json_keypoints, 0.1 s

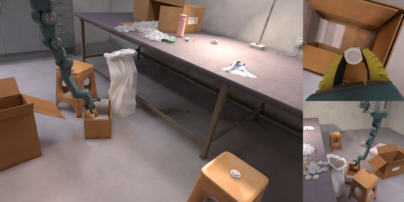R 300 2 198, 33 0 -95, 0 -100 0, 42. Base. Camera -421 -1367 1243, 61 61 -50, 75 -66 11
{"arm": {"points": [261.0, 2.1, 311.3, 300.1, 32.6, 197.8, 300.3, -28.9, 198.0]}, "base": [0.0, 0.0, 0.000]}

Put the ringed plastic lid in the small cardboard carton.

{"arm": {"points": [260.3, 1.6, 310.3, 299.2, 39.6, 196.7, 299.5, -37.0, 197.0]}, "base": [0.0, 0.1, 0.000]}
